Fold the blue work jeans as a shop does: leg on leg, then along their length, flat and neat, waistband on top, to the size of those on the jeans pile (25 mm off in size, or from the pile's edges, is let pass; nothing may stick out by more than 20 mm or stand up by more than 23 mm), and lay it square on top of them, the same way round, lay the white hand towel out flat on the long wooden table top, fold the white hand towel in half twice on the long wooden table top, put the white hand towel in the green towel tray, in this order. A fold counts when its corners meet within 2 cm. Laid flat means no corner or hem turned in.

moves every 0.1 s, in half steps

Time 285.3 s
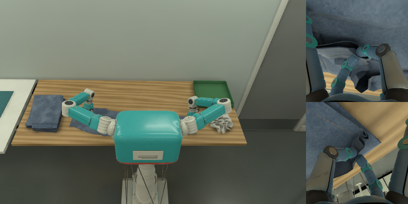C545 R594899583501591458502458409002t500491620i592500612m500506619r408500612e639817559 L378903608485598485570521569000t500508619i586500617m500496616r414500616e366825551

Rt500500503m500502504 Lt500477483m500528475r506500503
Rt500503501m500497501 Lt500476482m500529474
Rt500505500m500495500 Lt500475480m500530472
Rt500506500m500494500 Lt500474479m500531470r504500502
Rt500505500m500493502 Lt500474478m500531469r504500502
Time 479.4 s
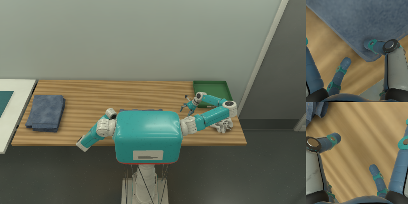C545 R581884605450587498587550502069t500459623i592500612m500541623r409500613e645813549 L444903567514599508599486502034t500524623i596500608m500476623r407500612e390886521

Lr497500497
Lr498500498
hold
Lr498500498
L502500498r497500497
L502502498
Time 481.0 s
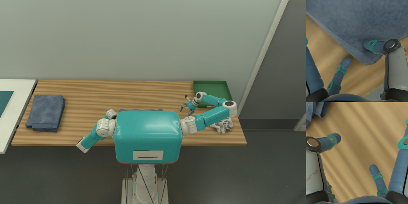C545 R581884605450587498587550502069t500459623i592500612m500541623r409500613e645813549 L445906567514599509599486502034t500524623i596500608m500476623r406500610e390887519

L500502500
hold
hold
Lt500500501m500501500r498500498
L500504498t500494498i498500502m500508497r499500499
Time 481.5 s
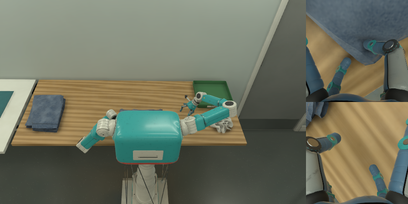C545 R581884605450587498587550502069t500459623i592500612m500541623r409500613e645813549 L445906567514599509599486502033t500523623i596500608m500476623r406500611e390887519

Lt500499500i500500501m500501500r498500498
L498502500t500493498i498500502m500509497r499500499
Lt500502501i500500499m500500502r497500497
Lt500493498i499500500m500508497r498500498
Lt500502501i502500498m500497502r497500497
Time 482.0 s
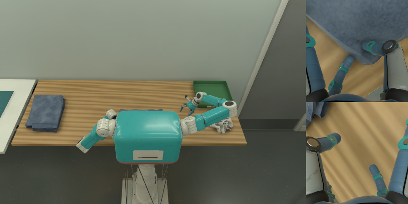C545 R581884605450587498587550502069t500459623i592500612m500541623r409500613e645813549 L445906567514599509599486502025t500521622i593500611m500483622r407500611e390887519

L498504498t500494498i502500498m500507497r498500498
Lt500502501i503500497m500496502r497500497
Lt500495498m500506498
Lt500484492i501500499m500519489r499500499
Lt500475485i499500501m500531477r501500501
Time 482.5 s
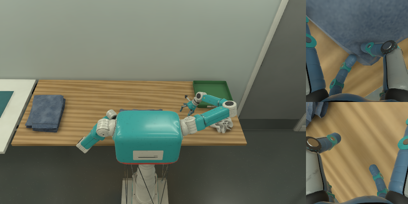C545 R581884605450587498587550502069t500459623i592500612m500541623r409500613e645813549 L445906567514599509599486502005t500514619i591500613m500495616r408500613e390887519

Lt500501501i504500496m500496502r496500496
Lt500502502i503500498m500497504r497500498
L500500500t500507506i505500495m500485510r495500495
Lt500506504i504500496m500493505r496500496
L500502500t500497501i501500499m500506499r500500499
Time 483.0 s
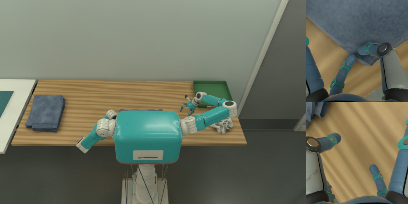C545 R581884605450587498587550502069t500459623i592500612m500541623r409500613e645813549 L445906567513599509599486502009t500511620i595500610m500489622r405500609e390887519

Lt500501504i502500498m500498502r498500499
Lm500498502
L498504500t500497500i500500501m500503498r500500501
Lt500499502i501500500m500503501r499500500
L498504500t500504502
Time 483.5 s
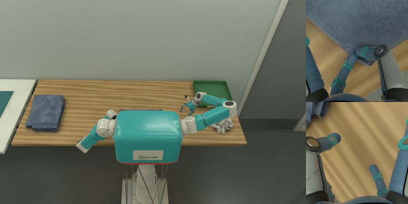C545 R581884605450587498587550502069t500459623i592500612m500541623r409500613e645813549 L445906567514599509599486502001t500507621i596500608m500493622r404500609e390887519

Lm500501502
Lt500505502m500504501
Lm500505501
Lm500506502
L500502500m500507500
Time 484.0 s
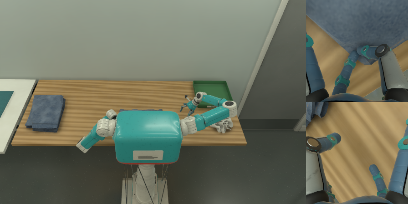C545 R581884605450587498587550502069t500459623i592500612m500541623r409500613e645813549 L445906567513599509599486502000t500510622i595500610m500497626r404500608e390887519

Lt500492496i500500499m500517487r502500502
Lt500480487i498500502m500532469r505500504
Lt500473477i496500503m500538451r505500504
Lt500475479i495500504m500536456r505500504
Lt500477481i495500504r505500504
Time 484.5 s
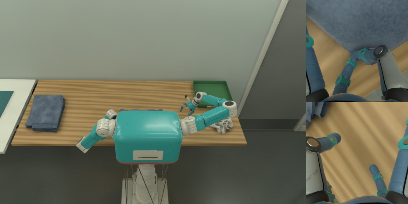C545 R581884605450587498587550502069t500459623i592500612m500541623r409500613e645813549 L445906567513599509599487502000t500504618i590500614m500500622r409500613e390887519

L500502498i495500504r505500504
Lt500509505i499500501m500498501r501500500
L500502498t500505505i508500493m500502502r492500494
hold
Lt500500503
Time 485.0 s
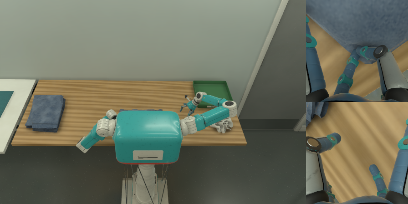C545 R581884605450587498587550502069t500459623i592500612m500541623r409500613e645813549 L445906567513599509599487502000t500508622i592500612m500499626r404500609e390886519

Lt500498501
Lt500497501
Lt500496501
Lt500496500
L500498500t500495500
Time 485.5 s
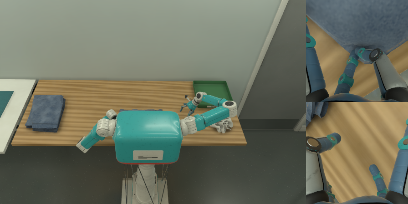C545 R581884605450587498587550502069t500459623i592500612m500541623r409500613e645813549 L445906567514599509599486502000t500505624i593500612m500496627r405500609e390887519

L498500500498498500500t500494500e494496505
L498500502498494500500t500493496m500514493e491492509
L498494504498490502500t500481486i501500499m500536476r501500501e492490517
L497488506496488502500t500479483i502500498m500539471r502500501e493490525
L497480508494486503500t500488490i503500497m500526482r501500501e493486531
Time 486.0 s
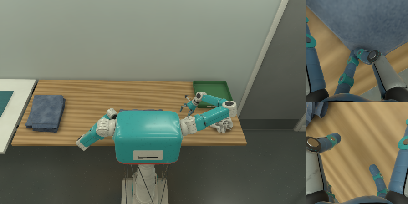C545 R581884605450587498587550502069t500459623i592500612m500541623r409500613e645813549 L444904568512599507599488510000t500502623i592500613m500496627r406500611e388885523

L497478508494484505500t500498497i503500497m500509493r499500499e492484535
L499482508496480504500t500513500m500487498r497500498e490482535
L501486508496476502500t500506501m500495497e487482531
L501488510496470500500t500512501m500488497e491484527
L501490510496466500500t500502501m500496499e494486523
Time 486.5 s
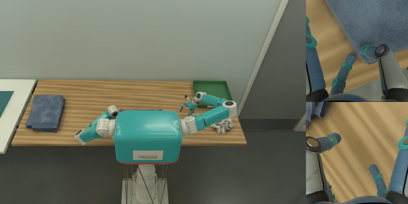C545 R581884605450587498587550502069t500459623i592500612m500541623r409500613e645813549 L444900570508600505594491532011t500513623i591500613m500488623r404500609e386880532

L501490510496464500500t500509500m500489500e492484523
L501490512496462500500t500504500m500495500e487480526
L501492512496462500500t500511500m500489500e485474528
L501494512498462500500t500504500m500496500e483472526
L503494510498462500500t500509500m500491500e483470526
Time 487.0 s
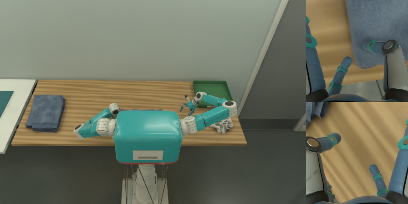C545 R581884605450587498587550502069t500459623i592500612m500541623r409500613e645813549 L444899574506600504577493563030t500522623i591500613m500478623r404500609e383874539

L503494508496462500500t500504500m500495500e485470526
L503494506496462500500t500507500m500492500e484468524
L502496504498462500500t500504500m500495500e484470520
L502498502498464500500t500506500m500493500e488476517
L502498500498468500500e492480515
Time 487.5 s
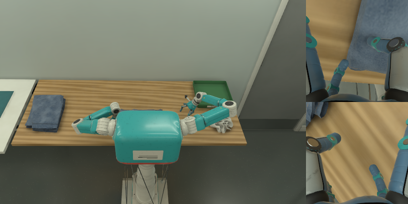C545 R581884605450587498587550502069t500459623i592500612m500541623r409500613e645813549 L445899575504600503551495586049t500531623i591500613m500469623r404500609e380866545

L502500498498470500500t500506500m500494500e493482513
L502504498498470500500m500495500e493482511
L502506498498470502500t500506500m500494500e495482513
L504506498498470502500m500495500e495482513
L504508496498470502500t500505500m500495500e497484510
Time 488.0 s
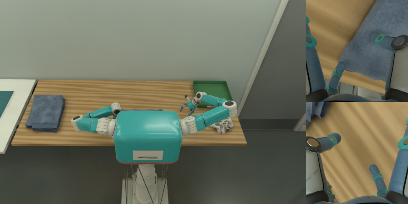C545 R581884605450587498587550502069t500459623i592500612m500541623r409500613e645813549 L446900574502600502525498597064t500539623i591500613m500461623r404500609e378861549

L501510494498472500500e497486506
L501510494498474500500e495486509
L501510494498474502500e497488508
L502508496498478502500m500499500e502498504
L502506496500482500500
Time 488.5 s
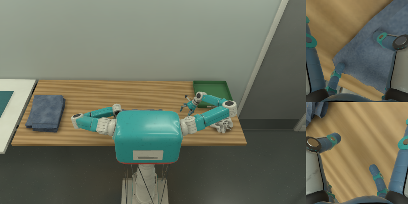C545 R581884605450587498587550502069t500459623i592500612m500541623r409500613e645813549 L446903573500600500502500600069t500541623i591500613m500459623r404500609e378858551

L501506494500488500500
L502502496500494500500
hold
hold
hold
L500500498
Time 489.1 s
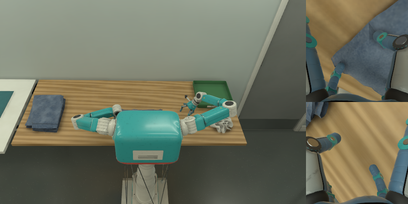C545 R581884605450587498587550502069t500459623i592500612m500541623r409500613e645813549 L446904573501600500498500600069t500542623i591500613m500459623r404500608e378860550

L500502498
L500504498
L500504498
hold
L500502498
L500504498
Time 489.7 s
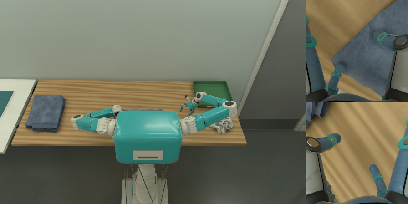C545 R581884605450587498587550502069t500459623i592500612m500541623r409500613e645813549 L446905573501600501498499600069t500542623i591500613m500459623r404500608e378860549

Lm500499500
hold
L500504498
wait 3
L500504498
hold
Lm500498501
hold
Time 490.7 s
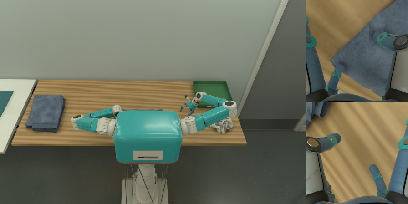C545 R581884605450587498587550502069t500459623i592500612m500541623r409500613e645813549 L446905573501600501498499600070t500542623i591500613m500458623r404500608e378860549

hold
L498504498t500499500i505500496m500502500
L498504500t500488498i504500497m500517497r503500502
Lt500477494i501500499m500533489r505500504
L500504502t500465486i496500503m500545476r505500504
L500504502t500468485i495500504m500539476r505500504
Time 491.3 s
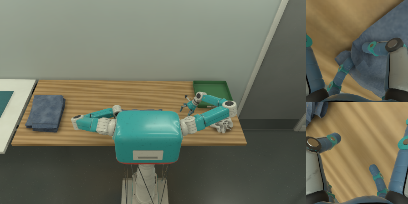C545 R581884605450587498587550502069t500459623i592500612m500541623r409500613e645813549 L446906573501600500498500600006t500514614i592500613m500493610r406500610e378860549

Lt500484494i495500504m500519492r505500504
L498500504t500495500i496500503m500505502
Lt500502503i500500499m500496506r502500502
L498500504t500509505i505500495m500484510r499500499
L498500504t500513505i508500493m500478510r498500498
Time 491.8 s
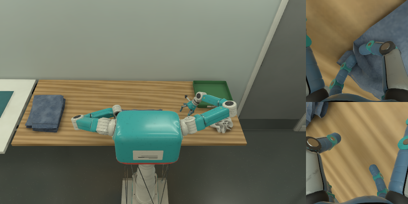C545 R581884605450587498587550502069t500459623i592500612m500541623r409500613e645813549 L446906574501600500498500600013t500516619i590500613m500489618r405500610e378860549

L499500506t500512506i508500494m500482508r498500498
Lt500532505i502500499m500511496r501500501
L500502504t500514503i497500503m500531481r504500503
L500504504t500496498i495500504m500538469r505500504
L500502504t500482492i495500504m500528476r505500504
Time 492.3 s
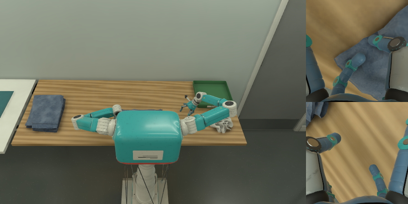C545 R581884605450587498587550502069t500459623i592500612m500541623r409500613e645813549 L446907575501600500498500600003t500529623i592500612m500513601r405500609e378860550

L500502504t500474485i495500504m500521491r505500504
Lt500485491i495500504m500511510r505500504
L498500504t500509506i506500495m500474530r498500499
L498500504500498502500t500504508m500463524
L500500504t500528504
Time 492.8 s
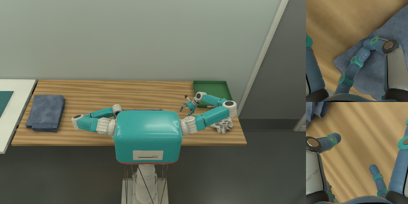C545 R581884605450587498587550502069t500459623i592500612m500541623r409500613e645813549 L446907576501600501498499600001t500522622i594500610m500507617r403500607e378860550

L500500504t500537501m500477512
Lt500536500m500499506
L500502502m500499503
L500504500t500506499m500502503
R500498500 Lt500498500m500497501
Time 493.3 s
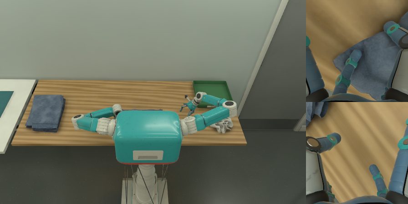C545 R581884605450587498587550502069t500459623i592500612m500541623r409500613e645813549 L446907576501600500497500600043t500559623i596500609m500502622r403500608e379860550

Lt500493500
L500504502t500490500
Lt500491500
Lt500492500
Lt500494500
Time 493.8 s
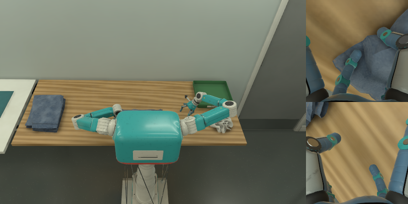C545 R581884605450587498587550502069t500459623i592500612m500541623r409500613e645813549 L446907576501600500497500600033t500548623i596500609m500501622r403500608e379860550

Lt500495500
Lt500495500
Lt500495500
Lt500495500
Lt500495500
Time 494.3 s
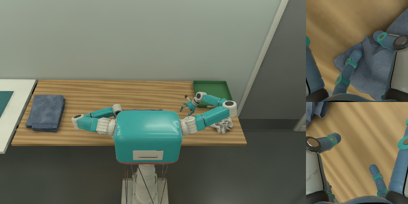C545 R581884605450587498587550502069t500459623i592500612m500541623r409500613e645813549 L446907576501600500497500600026t500541623i596500609m500501622r403500608e379860550

Lt500495500
Lt500495500
Lt500495500
Lt500495500
Lt500495500
Lt500494500
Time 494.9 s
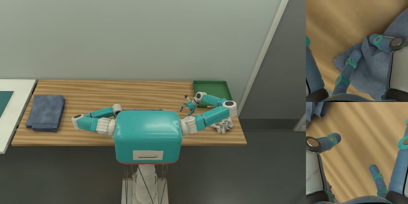C545 R581884605450587498587550502069t500459623i592500612m500541623r409500613e645813549 L446907576501600500497500600019t500534624i596500609m500501622r403500608e379860550

Lt500494500
Lt500494500
Lt500493499
Lt500492499
L502504498t500492499
Lt500492499
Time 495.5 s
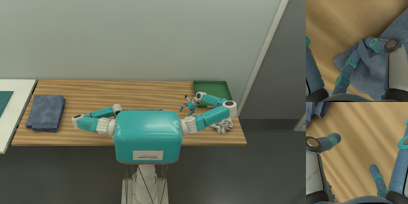C545 R581884605450587498587550502069t500459623i592500612m500541623r409500613e645813549 L446907577501600501497499600013t500527624i596500609m500501622r403500608e379860550

Lt500495498m500501500
L500504498t500482492i498500502m500521488r503500503
Lt500471483i495500504m500535470r505500505
Lt500469479m500538459r507500506
L502502498i495500504
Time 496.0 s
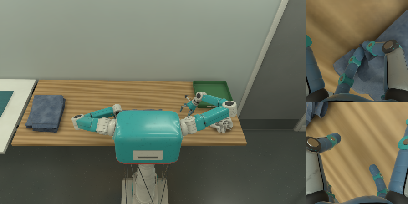C545 R581884605450587498587550502069t500459623i592500612m500541623r409500613e645813549 L446907577501600501497500600000t500521622i592500612m500509620r404500608e379860550

Li495500504m500534461
L500502498i495500504
Li494500504
Li495500503m500533460
Li496500503
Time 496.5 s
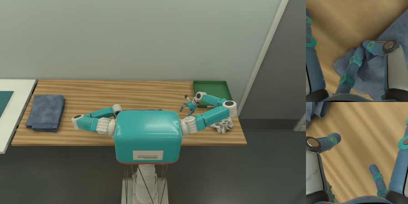C545 R581884605450587498587550502069t500459623i592500612m500541623r409500613e645813549 L446908577501600501497499600000t500522622i585500617m500510620r404500609e379860550

L500498498500500500500i496500503
L496496498
L492494499498500504500i501500499
L488488497498502504500
L482484498
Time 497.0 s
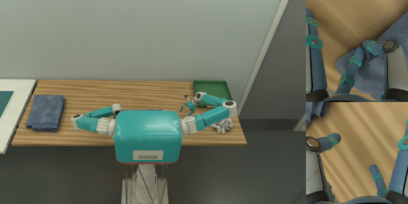C545 R581884605450587498587550502069t500459623i592500612m500541623r409500613e645813549 L444906577501600500498500600000t500522622i581500620m500510620r406500611e378859550

L474486499498504502500r505500504
L470488501498504502500r505500504
L466490502500504502500r505500504
L464492502500506502500r505500504
L462494502500506500500r506500504
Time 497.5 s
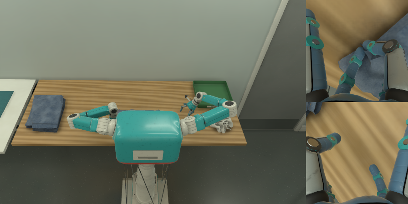C545 R581884605450587498587550502069t500459623i592500612m500541623r409500613e645813549 L436904577499600499503501600000t500522622i580500620m500510620r412500615e372854546

L462496502500504500500r504500503
L462498502500504500500
L464498502500506500500r502500502
L466496502500506500500r501500501
L468496503
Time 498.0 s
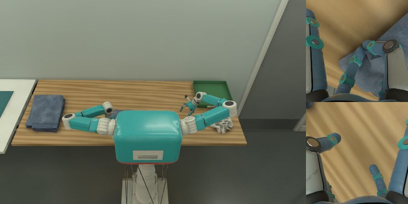C545 R581884605450587498587550502069t500459623i592500612m500541623r409500613e645813549 L427903578500600499507501600000t500522622i581500620m500510620r414500617e366848540

L472498503500504502500
L480498502
L486498501500502500500
L490498499
L494498499
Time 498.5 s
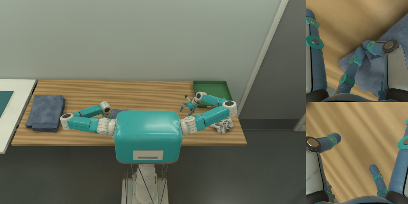C545 R581884605450587498587550502069t500459623i592500612m500541623r409500613e645813549 L423904579499600499509501600000t500522622i581500620m500510620r415500618e364845538

hold
hold
L494496501502502500500
L486496501
L474496501500502500500
L464496502500504500500
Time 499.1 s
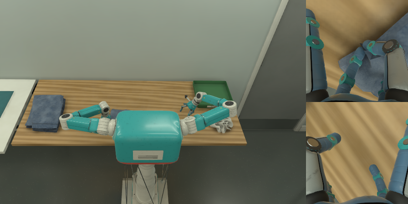C545 R581884605450587498587550502069t500459623i592500612m500541623r409500613e645813549 L420903579500600500511500599000t500522622i581500620m500510620r415500618e363843536

L456496505500506500500
L450496505500508500500
L446496508502508500500
L446496508502508500500
L447496510500508502500
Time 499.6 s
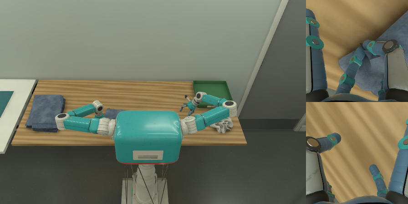C545 R581884605450587498587550502069t500459623i592500612m500541623r409500613e645813549 L407903582500600500518500598000t500522622i581500620m500510620r416500618e359835529

L447498510500506500500
L447496512500506500500
L449496511500508500500
L449498513500508500500
L449498513502508500500
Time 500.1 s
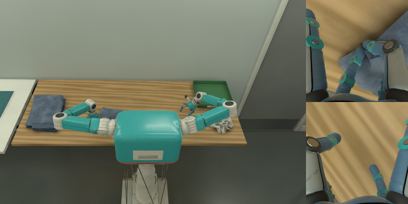C545 R581884605450587498587550502069t500459623i592500612m500541623r409500613e645813549 L394903585500600500524500597000t500522622i581500620m500510620r416500618e357830526

L449496515502510502500
L450496519500510500500
L452498521500508500500
L452498523500510500500
L454496525500510500500
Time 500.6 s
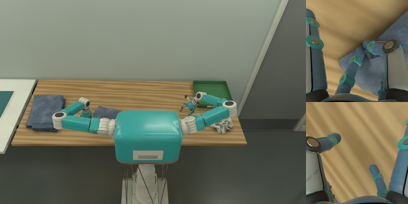C545 R581884605450587498587550502069t500459623i592500612m500541623r409500613e645813549 L381903591500600500533500594000t500522622i581500620m500510620r416500618e357828526

L454496525500510500500
L457498529500512502500
L459498530502512502500
L463498534502514502500
L464496536502514502500
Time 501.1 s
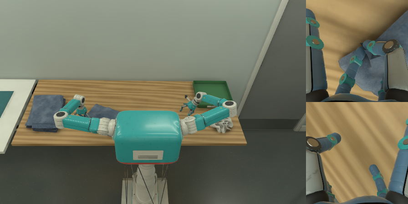C545 R581884605450587498587550502069t500459623i592500612m500541623r409500613e645813549 L369903599499600501543499590000t500522622i581500620m500510620r416500618e358831530

L468496540502514502500
L470496541502514502500
L475496545504516504500
L477496545504516504500
L481496546504518504500
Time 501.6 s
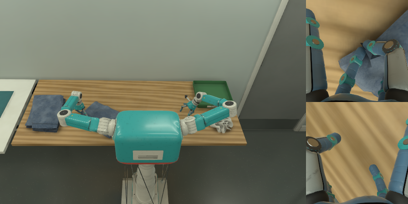C545 R581884605450587498587550502069t500459623i592500612m500541623r409500613e645813549 L362903611498600503556498583000t500522622i581500620m500510619r416500618e362835538

L485496548502518504500
L489496547502516504500
L493496547504516504500m500532461
L497496547504518504500
L499496546502518504500
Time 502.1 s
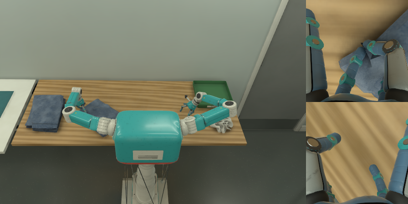C545 R581884605450587498587550502069t500459623i592500612m500541623r409500613e645813549 L359902624496600507569498573000t500522622i581500620m500511619r416500618e368838550

L501496546502518504500
L503498546503518506500
L505498544502516504500
L506496542502516504500
L506496536502514504500
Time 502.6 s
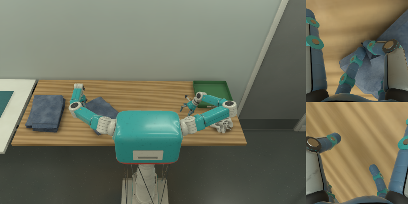C545 R581884605450587498587550502069t500459623i592500612m500541623r409500613e645813549 L360902635494599508578499562000t500522622i581500620m500511619r416500618e376839561

L505496528502510504500
L504496520502506502500
L503498512502504502500
L501498506
L500498502500502500500
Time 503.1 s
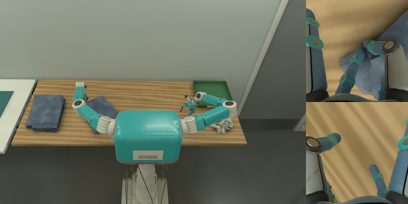C545 R581884605450587498587550502069t500459623i592500612m500541623r409500613e645813549 L361902641493599510583501556000t500522622i581500620m500511619r416500618e381838566

hold
hold
L500500496
L500504496498500498500
L501508494493500495500
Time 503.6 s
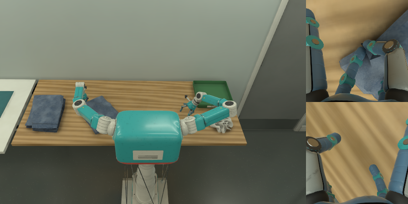C545 R581884605450587498587550502069t500459623i592500612m500541623r409500613e645813549 L361903641493599509583500555000t500522622i581500620m500511619r416500618e382838567

L505512491491500493500
L505512491491500493500
L503512490491500493500
L503510492
L504508496496500498500
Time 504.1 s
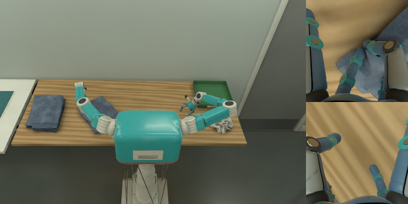C545 R581884605450587498587550502069t500459623i592500612m500541623r409500613e645813549 L362906639499600502583500555000t500522622i581500620m500511619r417500619e388839572

hold
L502502498500500500500
hold
hold
hold
